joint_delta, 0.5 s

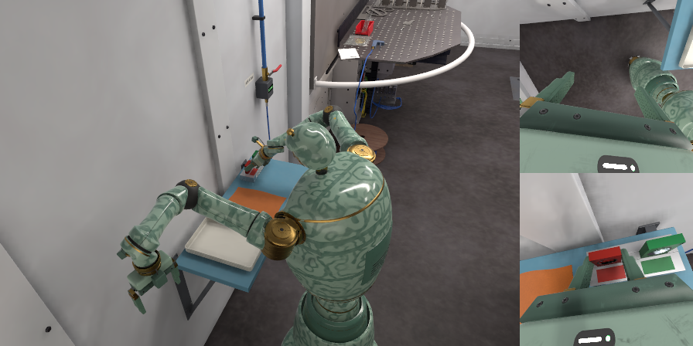R joints 109 44 -124 95 -143 35 -122, 657 -230 869, 67 19 -72, 30 -95 2, 50. L joints 117 12 66 105 20 132 8, 241 579 1112, 0 0 -100, 0 -100 0, 110. Torso joints 261. Base. Camera -419 832 2017, 54 -57 -62, -76 -65 -6

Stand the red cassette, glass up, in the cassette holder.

R500499500498501500499522
